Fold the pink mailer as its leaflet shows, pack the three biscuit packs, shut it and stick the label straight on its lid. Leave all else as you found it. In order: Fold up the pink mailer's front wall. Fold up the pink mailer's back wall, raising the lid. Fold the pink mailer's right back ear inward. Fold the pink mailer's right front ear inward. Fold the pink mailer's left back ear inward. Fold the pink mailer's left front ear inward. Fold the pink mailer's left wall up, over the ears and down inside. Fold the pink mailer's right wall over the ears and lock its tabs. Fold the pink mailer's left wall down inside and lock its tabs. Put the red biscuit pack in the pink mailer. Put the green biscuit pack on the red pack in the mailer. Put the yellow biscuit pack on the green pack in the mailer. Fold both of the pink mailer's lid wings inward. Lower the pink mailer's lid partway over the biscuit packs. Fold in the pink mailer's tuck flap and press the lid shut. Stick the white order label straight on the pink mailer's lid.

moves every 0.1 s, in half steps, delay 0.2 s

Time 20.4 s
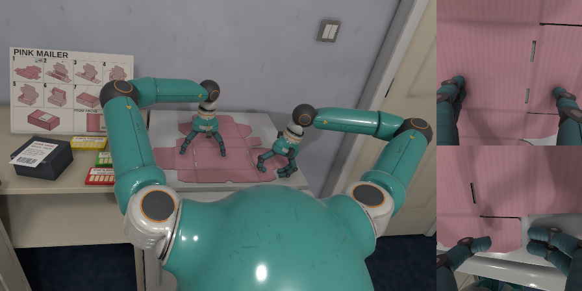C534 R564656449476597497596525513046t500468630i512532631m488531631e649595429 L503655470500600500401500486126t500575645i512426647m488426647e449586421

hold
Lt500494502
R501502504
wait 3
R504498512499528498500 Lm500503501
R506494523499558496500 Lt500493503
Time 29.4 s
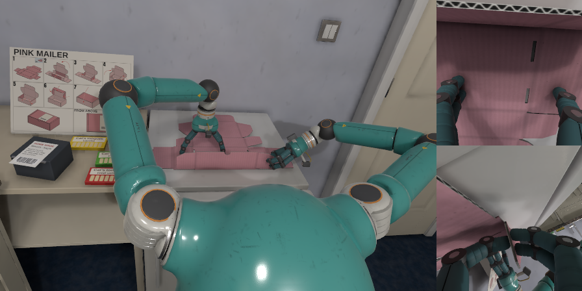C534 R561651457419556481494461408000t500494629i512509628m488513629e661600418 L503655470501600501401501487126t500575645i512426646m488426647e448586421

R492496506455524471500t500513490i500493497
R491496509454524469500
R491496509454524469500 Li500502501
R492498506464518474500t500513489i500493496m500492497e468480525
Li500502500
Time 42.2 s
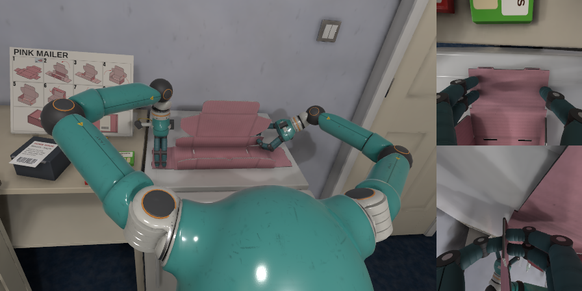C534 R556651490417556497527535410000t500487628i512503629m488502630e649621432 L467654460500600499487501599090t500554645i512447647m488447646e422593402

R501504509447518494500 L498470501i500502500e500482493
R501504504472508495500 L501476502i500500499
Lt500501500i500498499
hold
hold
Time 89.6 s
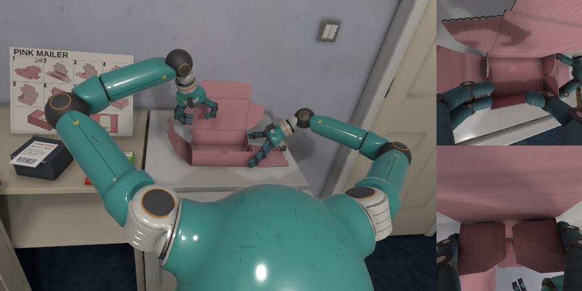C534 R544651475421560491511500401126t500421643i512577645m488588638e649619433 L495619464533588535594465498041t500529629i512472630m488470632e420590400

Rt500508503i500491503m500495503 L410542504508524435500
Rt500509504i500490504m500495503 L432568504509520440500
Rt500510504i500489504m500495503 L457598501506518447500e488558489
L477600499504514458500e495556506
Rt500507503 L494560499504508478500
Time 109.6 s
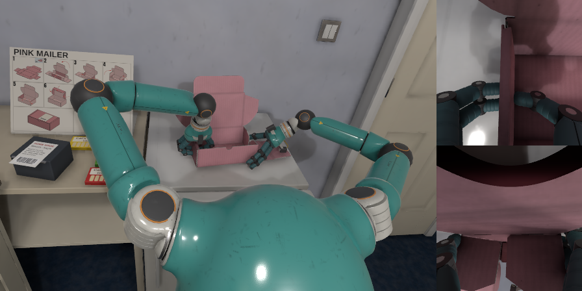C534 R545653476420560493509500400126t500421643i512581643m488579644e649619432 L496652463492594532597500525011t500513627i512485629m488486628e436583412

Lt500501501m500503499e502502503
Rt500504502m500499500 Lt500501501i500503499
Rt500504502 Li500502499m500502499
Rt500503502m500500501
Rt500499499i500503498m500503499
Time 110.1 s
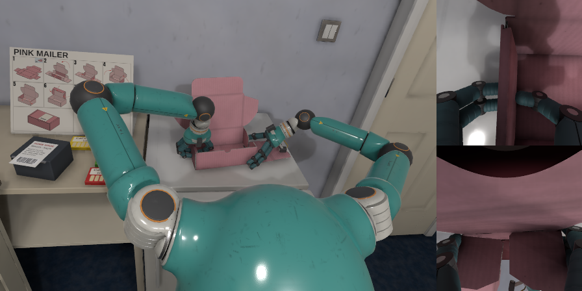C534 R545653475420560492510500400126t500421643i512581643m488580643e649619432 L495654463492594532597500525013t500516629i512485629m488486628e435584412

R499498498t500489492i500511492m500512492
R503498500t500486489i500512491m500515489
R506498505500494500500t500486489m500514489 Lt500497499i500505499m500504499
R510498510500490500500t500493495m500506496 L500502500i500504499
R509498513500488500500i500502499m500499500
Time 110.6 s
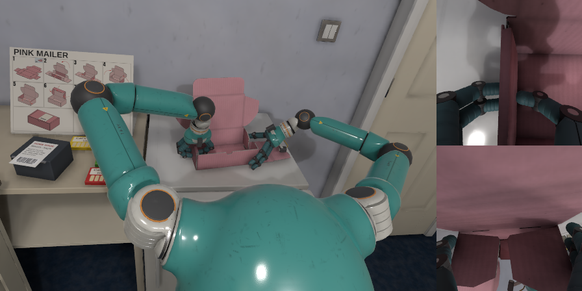C534 R545652475420560492511500401126t500412637i512589637m488590636e649619433 L496655464492594533597500524014t500517630i512485629m488486628e436584412

R509498513500488500500 Lm500502500
R509496513500488500500 Li500502500
R508498511500488500500 Li500501500
R506498508500492500500 Lt500499499m500501500
Rm500502499 Li500500501m500500501
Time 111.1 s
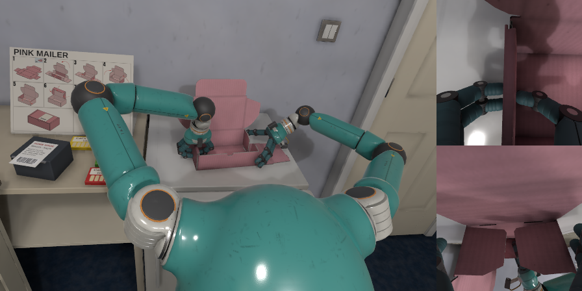C534 R548652478422560483521500402126t500405632i512594634m488592634e646621435 L496655464492594533597500524012t500516630i512487629m488487629e436584412

R500500500 Lt500499500m500499501
Lt500499500i500499501
Rt500503502i500497502m500496503
R495500496t500511509i500488509m500487509
R491498494i500488508 Lt500499499
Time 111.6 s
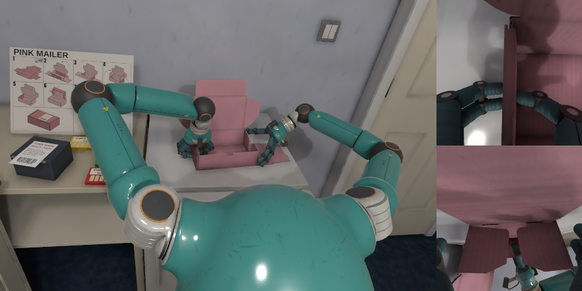C534 R548652479422560480525500403126t500405632i512594634m488593634e645621436 L496655464492594533597500524013t500517630i512486630m488487630e436584412

R491498494t500511508i500488508m500488508
R492500496t500507504m500501499
R493500497t500503501i500499500m500499500
R494500499t500507502i500496501m500495502 Li500501500
R494500499t500512505i500491503m500487506 Li500502499
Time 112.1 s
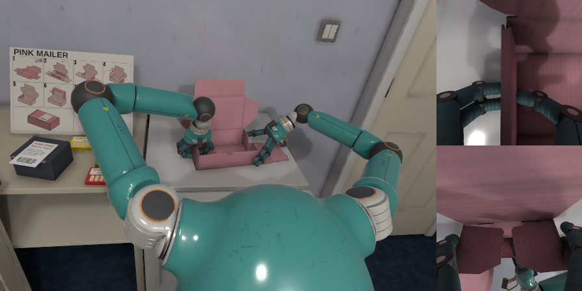C534 R547651478422560480525500403126t500418642i512580643m488582642e644621436 L496655464492594533597500524014t500517630i512485630m488486630e436584412

Rt500520507i500485505m500482507 Lm500501500
Rt500520506i500485505m500482506
R494500499t500517506i500483506m500486506 Lt500498499
R494502499499498498500t500512505i500489505m500491505 Li500503499m500502499
Rt500507504i500492504m500494504
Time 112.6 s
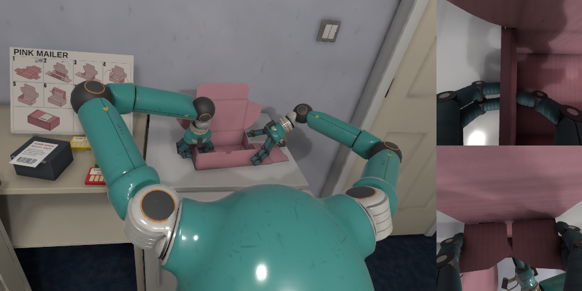C534 R546651478422560481524500403126t500427645i512574645m488575645e644621436 L495655463492594533597500524014t500517630i512485630m488485630e435584412

R496502498t500506503i500495503m500496502 L503500500502500499500m500503499
Rt500504502i500496502m500497501
Rt500504501i500497501m500498501
Rt500503501i500497501m500499501
Rt500502501i500498501 Li500504498
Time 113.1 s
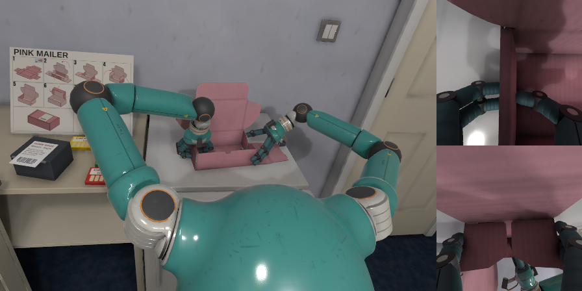C534 R546651478423560480525500403126t500424645i512574647m488577645e644621437 L495655463492594533597500525014t500516629i512484630m488485630e435584412

Rt500502501m500498501
Rt500502501i500499500 L503502500500500500500t500498499i500505498m500504499
L500502500500498500500t500493497i500508497m500507497
Rt500502501 L497502500500494500500t500489494i500512495m500511495
L494502499t500488493i500512494m500511495
L494502499t500491495i500511495m500510496
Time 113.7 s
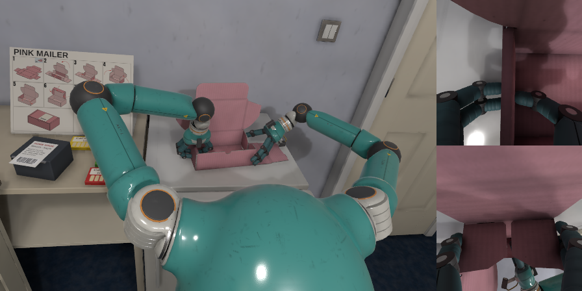C534 R546651478423560480525500403126t500423645i512575646m488578645e644621437 L495655463491594533597500526009t500513629i512487630m488487629e435584412

L494502499m500510496
Rt500502501 L496504498
L497506500t500490495i500510495
L497508500
Ri500500501
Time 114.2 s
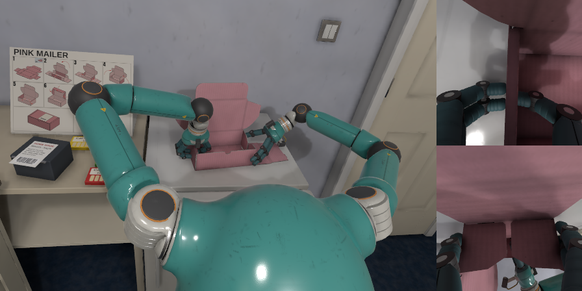C534 R546651478423560480525500403126t500422645i512575646m488578645e644621437 L494655463491594533596500527004t500511628i512490629m488490629e434585411

hold
Ri500499500
Ri500499500
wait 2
L499506498t500494497i500506497m500506497
L500504500t500499500i500501500m500501500
L502502499t500501500i500499500m500499500
L502498499t500503500i500497500m500497500
Lt500504500i500496500m500496500
L500498500t500507500i500494500m500494500
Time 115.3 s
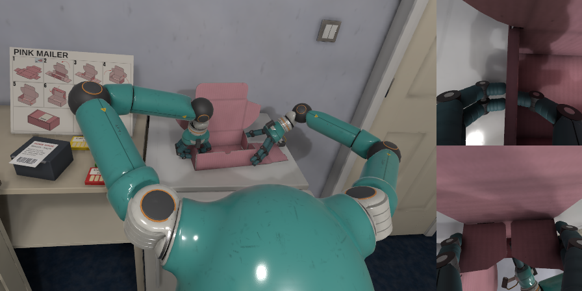C534 R546651478423560480525500403126t500422645i512575646m488578645e644621437 L494655463491594533596500527006t500512628i512489630m488489629e434585411

Lt500507501i500494501m500494501
Lt500506501
Lt500504501
Lm500499501
hold
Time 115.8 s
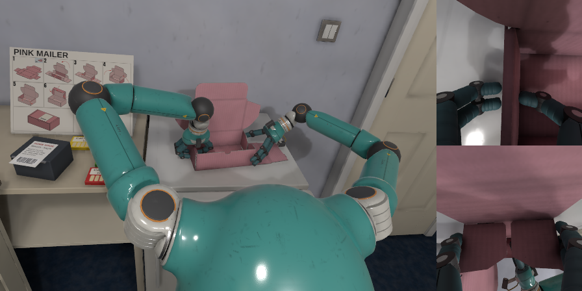C534 R545651478423560480525500403126t500422645i512575646m488578645e643621437 L494655463491594533596500527022t500521629i512482630m488482630e434584411

Lt500499500
L500500497504502499500
L501498492513504498500t500498500
L503498483521504495500t500498500
L503498480523504494500t500497500
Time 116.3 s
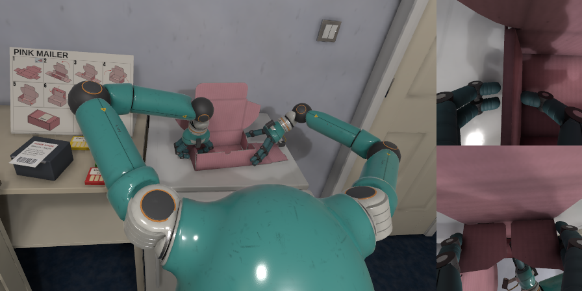C534 R545651478423560480525500403126t500423645i512575646m488578645e643621437 L494655463491594534596499527025t500523630i512481630m488481631e434584411

L502498482523504494500
Rt500501500 L503498483523506494500
L505498487517506496500t500498500
Rt500497498i500503498m500501499 L503498493i500502499
hold
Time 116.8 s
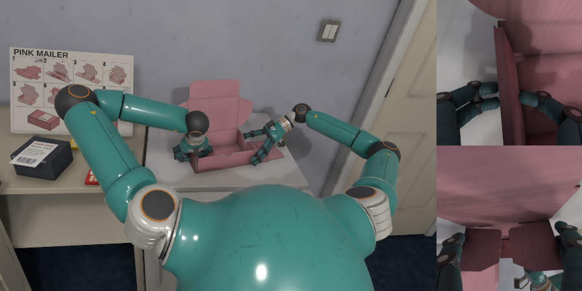C534 R546651478423560480525500403126t500424645i512575646m488577645e643621437 L495654459497585553597490522023t500521630i512479631m488481631e428586406

Rm500501499 L500500500500500500500t500499499i500503499
Rm500501499 Li500504499
hold
hold
Rm500500501 Lt500499499
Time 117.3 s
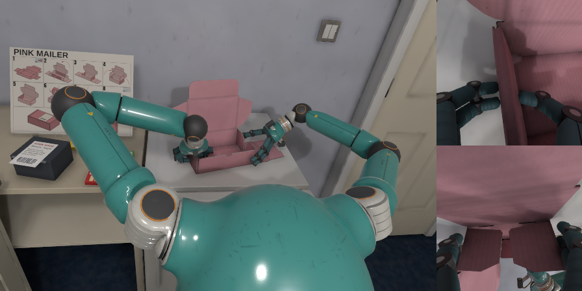C534 R545651478423560480525500403126t500422644i512577645m488578644e643621437 L495653458499583556597488520023t500520630i512479631m488481631e427586406

L499500498500496500500t500500499i500502499m500505500e506492501
Rm500499501 L492500496500484500500i500501500
L489498495500478500500m500505500
L492500496500486500500t500498499i500502499m500500499
L497502500500494500500t500495498i500503498m500502498
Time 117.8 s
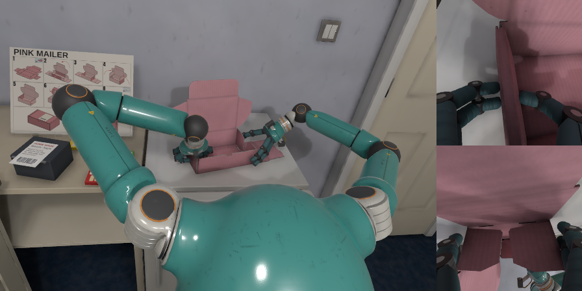C534 R545651478423560480525500403126t500421643i512578644m488579644e643621437 L494653457496583556596488525022t500521630i512481631m488483631e428585406

Lt500493497i500504498m500503497
Lm500504498
L500502500i500504499m500505498
Lt500497499
L500502500t500497500i500503500
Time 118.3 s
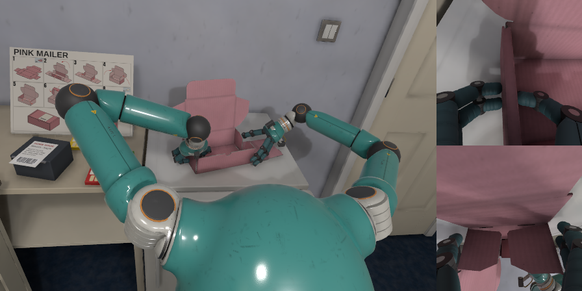C534 R545651478423560480525500403126t500421643i512578644m488578645e643621437 L493654457492583555594488532015t500517628i512484629m488485630e429585407

L500502500t500497500i500503500m500503500
Lt500497499m500504499
L500502500t500496499i500503499m500504499
Li500503499m500504499
Li500503499m500504499
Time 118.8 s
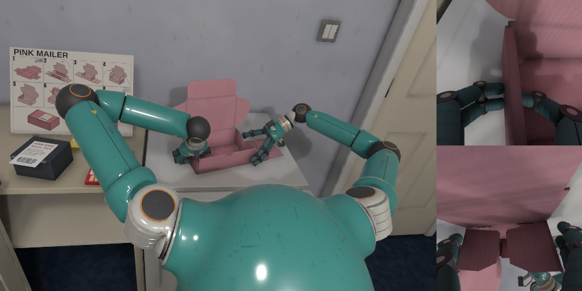C534 R545651478423560480525500403126t500421643i512578644m488578645e643621437 L493654457492583555594488532010t500515628i512487629m488488629e429585407

Lt500497499
Li500503500m500504499
Rt500495497i500505497m500505497 Lt500496499
R506500498500502500500t500486491i500514491m500513491 Li500503499
R512500496500504500500t500485490i500515490m500515490 L500500500500502500500t500495498i500504499m500505498
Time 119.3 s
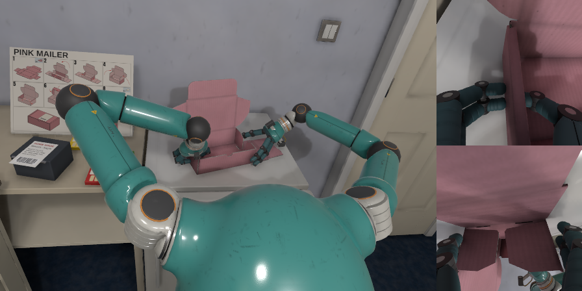C534 R545651478423560480525500403126t500421643i512578644m488578645e643621437 L493654457492583555594488532007t500513628i512489629m488489630e429585407

R515500497500504500500t500489492m500511492 L502500506503506500500
R513500498500504500500 L502500510504510502500
R513500498500504500500 L504500512504512502500
R515500497t500500499 L505500514504514502500
R515500497500502500500 L505500514506514501500
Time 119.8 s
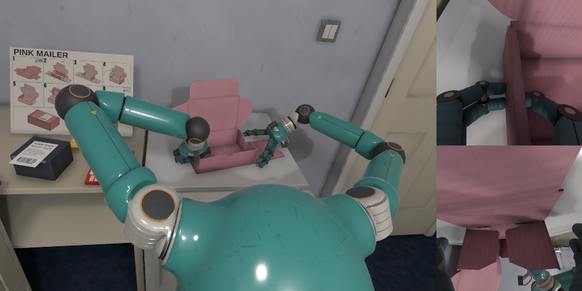C534 R548651477422560482522500403126t500406633i512593635m488593635e646620435 L494654458493582557595489528006t500513629i512489630m488490630e429585407

R510500498500504500500 L505500514506512501500
R506500498 L504500512506512501500
L505500514504512499500
L505500514503512500500
L504500512503510500500
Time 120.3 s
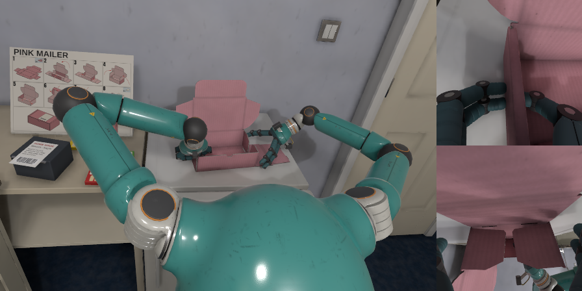C534 R551651476422560484520500402126t500406632i512593634m488593634e649619432 L495654462499580561598489516006t500513629i512489630m488490630e427587406

L502502506503506500500
L501504502
hold
hold
R490500492500502500500t500504504i500494504m500494504
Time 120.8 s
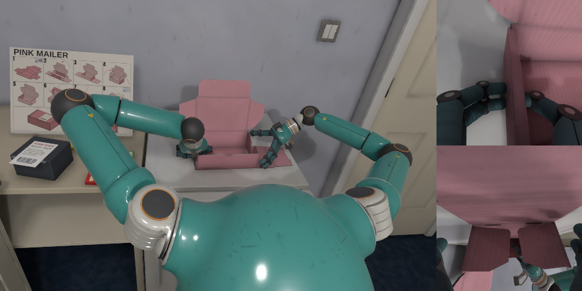C534 R551651476422560484520500402126t500406632i512593634m488593634e649620432 L496654464503578562599490508006t500513629i512489630m488490630e427588406

R482500485500504500500t500510508i500488508m500488508
R482500488500504500500t500511508i500489508
R487500495t500512508i500489507m500489507
R492500499t500504502i500497501m500497501
R493500500t500509504i500493503m500491504
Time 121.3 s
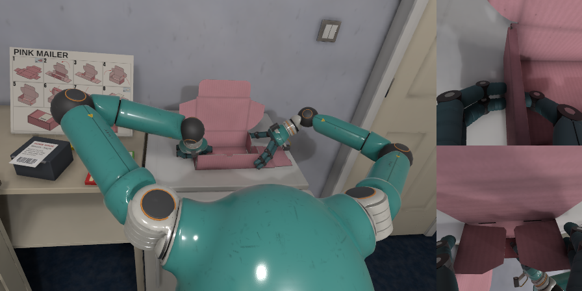C534 R548651474422560486517500402126t500415639i512583641m488584640e650619432 L496654464503578562599490508006t500513629i512489630m488490630e427588406

R493500500t500517506i500488504m500484506
Rt500519506i500486505m500482507
R493500500t500519506i500484505m500481507
Rt500518506i500482507m500482507
Rt500510505i500487506m500488506 Lt500496499i500505497
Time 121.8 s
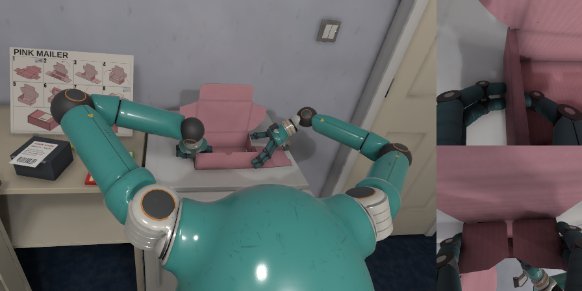C534 R548651474421560486518500402126t500428645i512575645m488576644e649619433 L496654464503578562599490509006t500512629i512489630m488489630e426588406

R494502499t500507503i500491504m500492504
Rt500505502i500494503m500495503
Rt500504501i500495502m500496502
Rt500502501i500496502m500497502
Rt500501501i500496501
Rt500501501i500497501m500497502
Rt500501501
Ri500498501m500497502
Rt500501500i500499500m500498500
Rt500500499i500501500m500500499
Rt500498499i500502499m500501499
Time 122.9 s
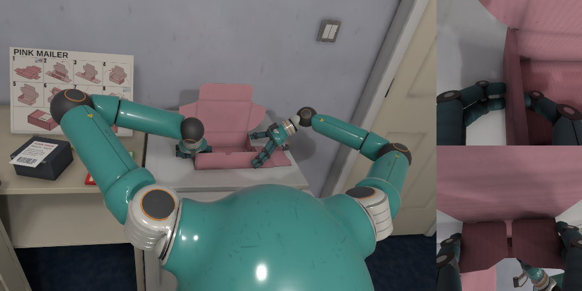C534 R547651474422560486518500402126t500422644i512575646m488580644e649619433 L496654464503578562599490509006t500512629i512489630m488489630e426588406

Rt500497498i500503498m500503498
Rt500496498i500504497m500504498
Rt500488492i500511493m500510493
Rt500488491i500509494m500510492
Rt500492494m500506495
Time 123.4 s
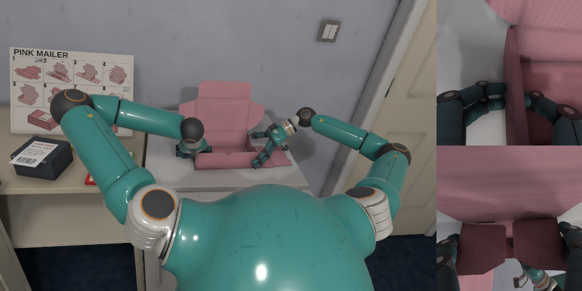C534 R547651474421560486517500402126t500419642i512579644m488583642e649619433 L496654464503578562599490509006t500512629i512489630m488489630e426588406

Rt500499499m500499500
R507498503
R542488512501500494500t500502502
R580474520502500489500m500499501
R593452520503500480500
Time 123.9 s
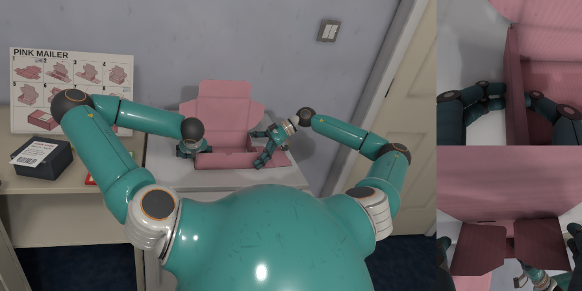C534 R547651474421560486517500402126t500410635i512587638m488589636e649619433 L496654464503578562599489508006t500512629i512489630m488489630e426588406

R585434516505500469500
R572418515507500458500
R560414512508500455500e478436511
R535444507505500469500e481454508
R511480502
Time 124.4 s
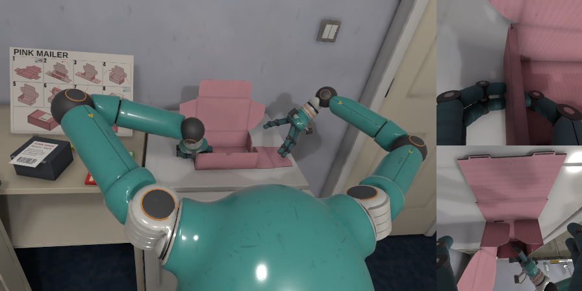C534 R569637479437577489517500401126t500411637i512588638m488588637e653608429 L496654464503578562599489508006t500512629i512489630m488489630e427588406

hold
hold
hold
hold
Rt500501501m500499501
Rt500504503i500496503m500496503
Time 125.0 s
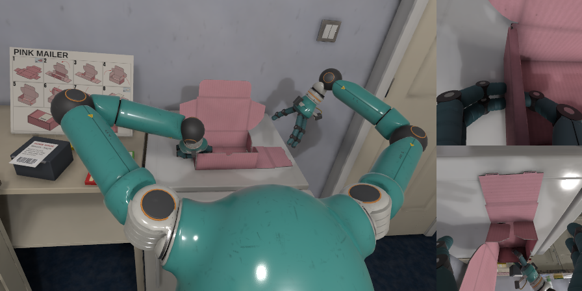C534 R573630479447585491517500402126t500411637i512588638m488588637e650602430 L496654464503578562599489508006t500512629i512489630m488489630e427588406

Rt500509506i500491506m500491506
Rt500512507i500488508m500488508
Rt500510506i500490506m500489506
Rm500493504
hold
hold
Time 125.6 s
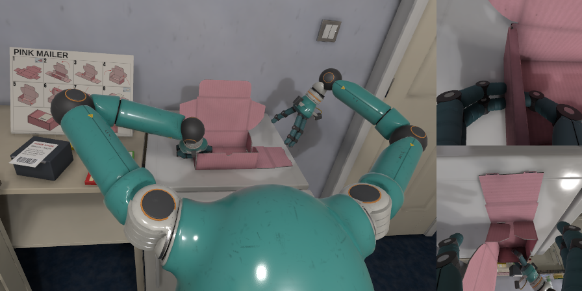C534 R573630479447585491517500402126t500423645i512576645m488576645e650602430 L496654464503578562599489508006t500512629i512489630m488489630e427588406

Rt500501500
R497500500495510496500t500505500i500494501m500495500
R493498497485526493500t500505500
R490498497480538492500t500504500i500495500m500495500
R489498495477542492500t500504500i500496500m500495500
R489496495477542492500i500496500m500495500
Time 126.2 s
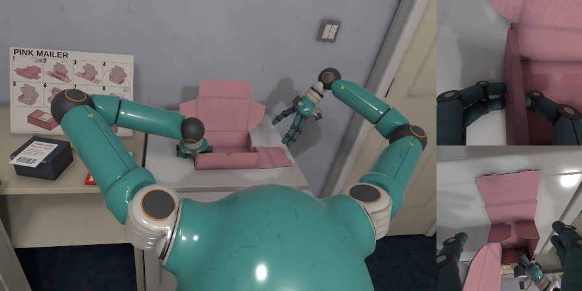C534 R573630479449585491508495400124t500429646i512570647m488570647e650601430 L496654464503578562599490508006t500512629i512489630m488489630e427588406

R489496495477542492500t500503500i500496500m500496500
R489498495477542492500t500503500i500496500m500496500
R488498496479540491500t500503500i500496500m500496500
R489498498479540491500t500503500i500496500m500496500
R490496497477542492500t500503500i500496500m500496500
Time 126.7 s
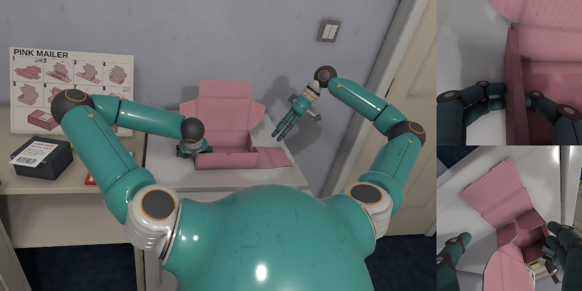C534 R570629478452587492469475408112t500434646i512563647m488563647e648599431 L496654464503578562599490508006t500512629i512489630m488489630e427588406

R490496497477542494500t500503500i500496500m500496500
R489498495478540496500t500503500i500496500m500496500
R489498495480540502500t500503500i500496500m500496500
R491498494480542509500t500503500i500496500m500496500
R492498496480542514500t500503500i500496500m500495500
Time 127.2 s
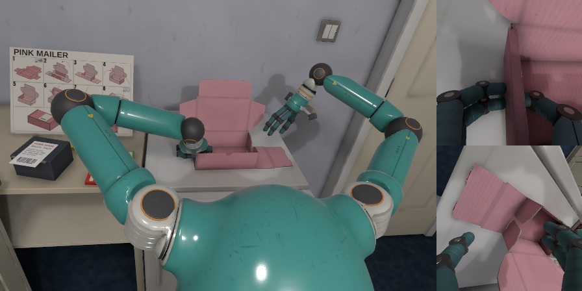C534 R567628477455589491436461434101t500439646i512558647m488557647e646597433 L496654464503578562599490508006t500512629i512489630m488489630e427588406

R492498496482542515500t500503500i500496500m500495500
R492498496482542515500t500504500i500496500m500495500e522498479
R491498494482540515500i500496500m500495500e523494477
R491498494482540515500t500504500i500496500m500495500
R491498494479542515500t500504500i500496500m500495500
